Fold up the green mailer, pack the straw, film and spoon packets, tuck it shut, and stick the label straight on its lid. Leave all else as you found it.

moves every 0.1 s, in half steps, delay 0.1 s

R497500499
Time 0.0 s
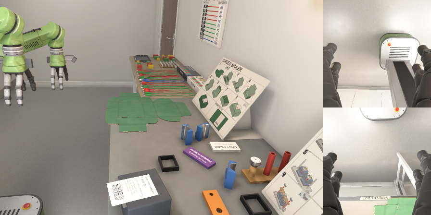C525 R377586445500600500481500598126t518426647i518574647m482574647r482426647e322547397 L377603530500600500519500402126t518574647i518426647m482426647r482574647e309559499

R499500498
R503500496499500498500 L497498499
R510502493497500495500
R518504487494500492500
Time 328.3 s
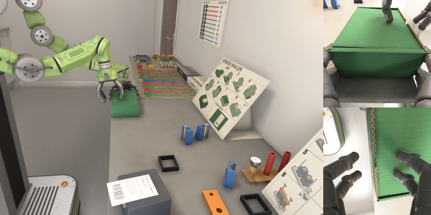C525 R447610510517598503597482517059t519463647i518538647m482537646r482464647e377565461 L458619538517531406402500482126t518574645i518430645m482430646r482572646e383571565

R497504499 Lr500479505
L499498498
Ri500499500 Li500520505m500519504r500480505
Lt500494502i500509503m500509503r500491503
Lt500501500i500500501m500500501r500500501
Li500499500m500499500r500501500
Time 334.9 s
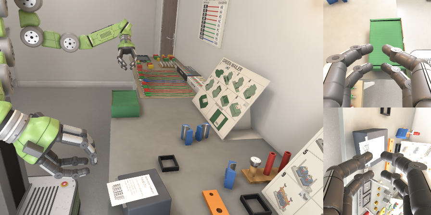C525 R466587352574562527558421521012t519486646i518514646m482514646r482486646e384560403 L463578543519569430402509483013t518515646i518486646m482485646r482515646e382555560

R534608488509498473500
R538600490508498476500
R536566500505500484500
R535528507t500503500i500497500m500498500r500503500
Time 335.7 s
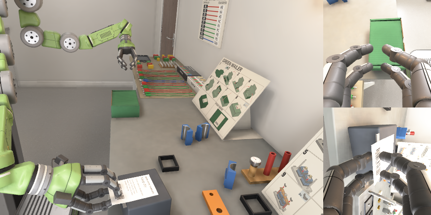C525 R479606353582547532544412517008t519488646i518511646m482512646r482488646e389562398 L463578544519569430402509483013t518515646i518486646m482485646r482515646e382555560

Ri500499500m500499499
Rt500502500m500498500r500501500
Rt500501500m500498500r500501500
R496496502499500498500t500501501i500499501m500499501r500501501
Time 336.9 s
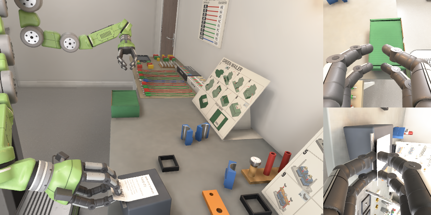C525 R479602353583546532543411517000t519493647i518507647m482507647r482493647e389562399 L463578543519569430402509483013t518515646i518486646m482485646r482515646e382555560

R491440500503500492500
R488434499504500489500
R488424499504500489500
R487420497504498489500
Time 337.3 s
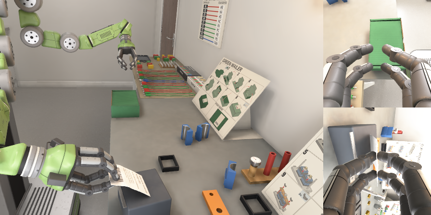C525 R477589352585540533538409514000t519493647i518507647m482507647r482493647e387561399 L463578543519569430402509483013t518515646i518486646m482485646r482515646e382555560

R487416497505498487500
R488438499
R494470501
R498490501501500497500
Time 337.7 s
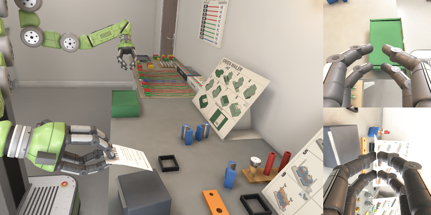C525 R476577351587535534533406513000t519493647i518507647m482507647r482493647e386559399 L463578543519569430402509483013t518515646i518486646m482485646r482515646e382555560

hold
R497498504
R506498530
R521498574500502500500
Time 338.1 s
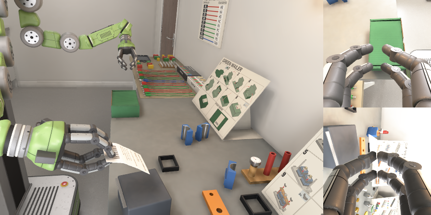C525 R476577353588534534532406512000t519493647i518507647m482507647r482493647e385560400 L463578543519569430402509483013t518515646i518486646m482485646r482515646e382555560

R534498608
R536498618500502500500
R535498616499504498500
R534500615
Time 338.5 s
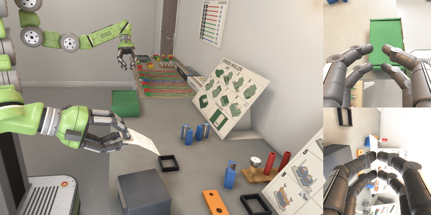C525 R484577376588535531533406512000t519493647i518507647m482507647r482493647e383569417 L463578544519569430402509483013t518515646i518486646m482485646r482515646e382555560

R534498613502502499500
R536498614502502499500
R536498614
R535500616499502498500
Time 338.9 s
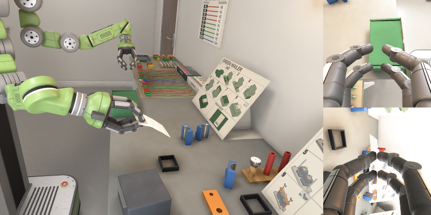C525 R491577399589535530533406511000t519493647i518507647m482507647r482493647e380573431 L463578543519569430402509483013t518515646i518486646m482485646r482515646e382555560

R534498615500504500500
R534500615502504499500
R534498615
R534500613499502498500
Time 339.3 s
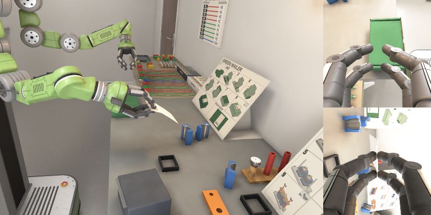C525 R498577419590534528533406510000t519493647i518507647m482507647r482493647e377575438 L463578543519569430402509483013t518515646i518486646m482485646r482515646e382555560

R529498613499504498500
R524500615
R512502619502504499500
R499504619
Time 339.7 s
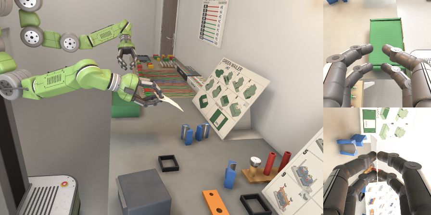C525 R504578446591534525533406509000t519493647i518507647m482507647r482493647e374576445 L463578543519569430402509483013t518515646i518486646m482485646r482515646e382555560

R484504617500504500500
R472506614500504500500
R456508609500504500500
R441510603
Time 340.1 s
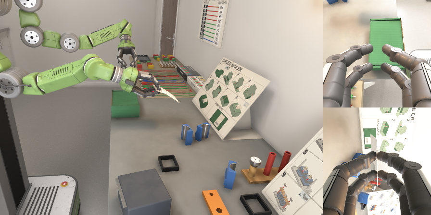C525 R498579470591534522534406508000t519493647i518507647m482507647r482493647e366576449 L463578544519569430402509483013t518515646i518486646m482485646r482515646e382555560

R429510595500502500500
R418512587500504500500
R413512581
R408514577502504499500
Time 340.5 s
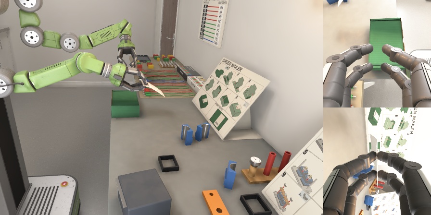C525 R482581488592535519534406507000t519493647i518507647m482507647r482493647e355576446 L463578544519569430402509483013t518515646i518486646m482485646r482515646e382555560

R407514573
R407514573500504500500
R407514573
R409514572500504500500
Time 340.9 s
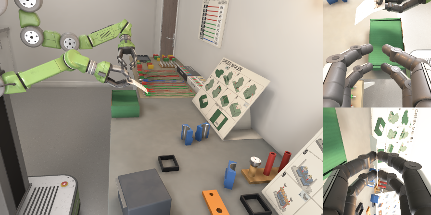C525 R463584503592534517534406506000t519493647i518507647m482507647r482493647e351577439 L463578544519569430402509483013t518515646i518486646m482485646r482515646e382555560

R430510553
R466506526
R491502504
hold
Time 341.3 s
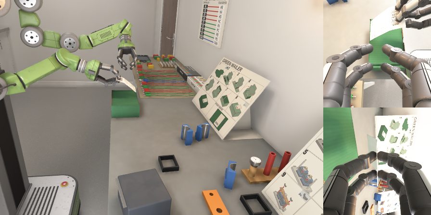C525 R454585510593534516533406506000t519493647i518507647m482507647r482493647e353577437 L463578544519569430402509483013t518515646i518486646m482485646r482515646e382555560

Ri500497498r500503498
hold
hold
R499500498
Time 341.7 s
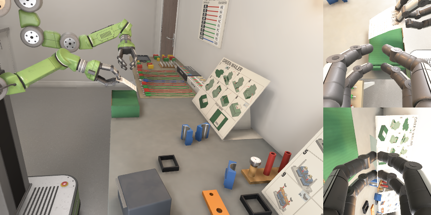C525 R454585510593534516534406506000t519494647i518507646m482507646r482493646e353577437 L463578544519569430402509483013t518515646i518486646m482485646r482515646e382555560

hold
hold
R499504498
R502528495
R503552492500498500500
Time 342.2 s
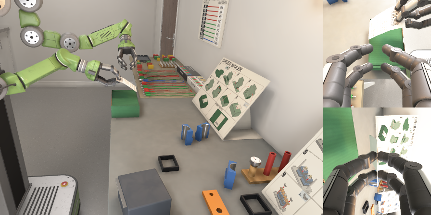C525 R454586510593534516534406506000t519494647i518507646m482507646r482493646e353577437 L463578544519569430402509483013t518515646i518486646m482485646r482515646e382555560

R501560493501496502500
R496554496500496504500
R491544495497498508500
R489536496497500513500
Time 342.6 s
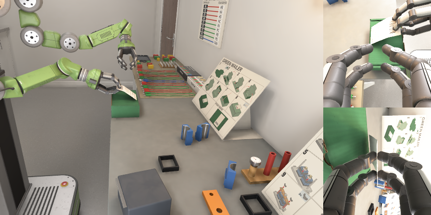C525 R455597509592536518535407506000t519494647i518507646m482507646r482493646e351578436 L463578544519569430402509483013t518515646i518486646m482485646r482515646e382555560

R489530496497500517500
R490524498497500517500
R492514497
R496504500500500504500
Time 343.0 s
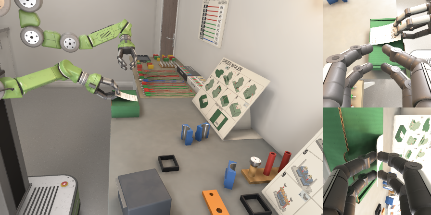C525 R453604508587546517545411509000t519494647i518507646m482507646r482493646e351578436 L463578544519569430402509483013t518515646i518486646m482485646r482515646e382555560

hold
hold
L504510480516500505500
L510524462531498509500
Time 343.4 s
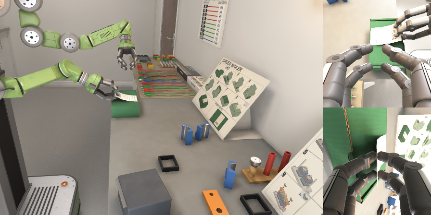C525 R453605508587547517546412509000t519494647i518507646m482507646r482493646e351578436 L463578544519569430402509483013t518515646i518486646m482485646r482515646e382555560

L515530450538498510500
L515530450538498510500
L514530453538498510500
L514530453538496508500
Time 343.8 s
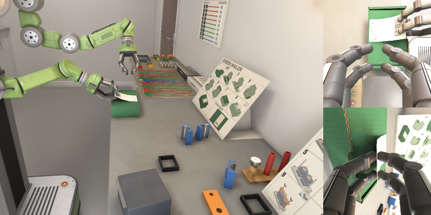C525 R453605508587547517546412508000t519494647i518507646m482507646r482493646e351578436 L466585535513586451401505484013t518515646i518486646m482485646r482515646e387555552

L514530453538496508500
R497498499 L514530453538496510500
L514530453540498509500
Re500498500 L514534453538498508500e534498447
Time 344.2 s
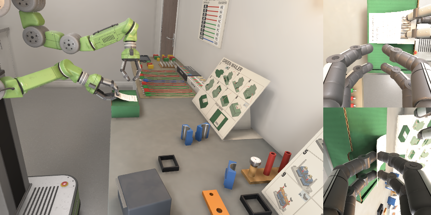C525 R452605508587547517546412509000t519494647i518507646m482507646r482493646e351578436 L470592526506597476402502483013t518515646i518486646m482485646r482515646e393553542

L511542450535498507500
L506552453530498507500
L499556462518498505500
L495556476
